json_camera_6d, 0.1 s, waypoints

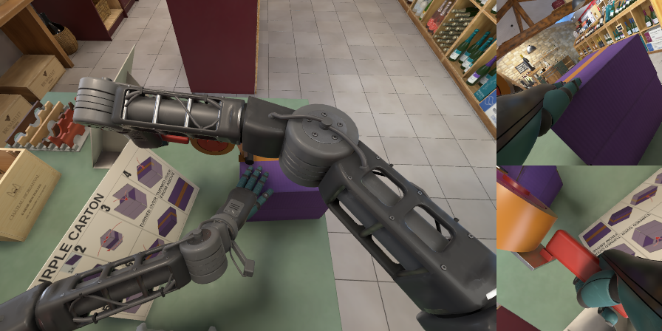R -231 -119 588, -1 -55 84, 0 84 55, 0, tips 32 78 86, 21 97 125, 6 45 81, -8 23 71. L 3 114 593, 14 24 96, -38 91 -17, 30, tips 55 -104 74, 27 -144 96, 5 -154 101, -18 -145 97. Base. Head -25 58. Camera 752, 0 -53 -85
{"right": {"position": [-0.231, -0.119, 0.588], "rotation": [1.000, -0.004, 0.013, -0.004, 0.835, 0.550], "gripper": 0.000, "thumb": [0.032, 0.078, 0.086], "index": [0.021, 0.097, 0.125], "middle": [0.006, 0.045, 0.081], "ring": [-0.008, 0.023, 0.071]}, "left": {"position": [0.003, 0.114, 0.593], "rotation": [0.914, 0.342, -0.217, -0.382, 0.908, -0.175], "gripper": 0.030, "thumb": [0.055, -0.104, 0.074], "index": [0.027, -0.144, 0.096], "middle": [0.005, -0.154, 0.101], "ring": [-0.018, -0.145, 0.097]}, "base": [0.000, 0.000, 0.000], "head": [-0.437, 1.014]}

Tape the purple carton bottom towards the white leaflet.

{"right": {"position": [-0.240, -0.119, 0.589], "rotation": [1.000, 0.007, 0.029, -0.022, 0.835, 0.549], "gripper": 0.000, "thumb": [0.030, 0.091, 0.065], "index": [0.021, 0.096, 0.126], "middle": [0.006, 0.044, 0.077], "ring": [-0.007, 0.021, 0.068]}, "left": {"position": [0.004, 0.118, 0.596], "rotation": [0.911, 0.344, -0.229, -0.389, 0.900, -0.196], "gripper": 0.015, "thumb": [0.055, -0.104, 0.075], "index": [0.027, -0.144, 0.097], "middle": [0.007, -0.147, 0.108], "ring": [-0.017, -0.144, 0.099]}, "base": [0.000, 0.000, 0.000], "head": [-0.428, 1.013]}
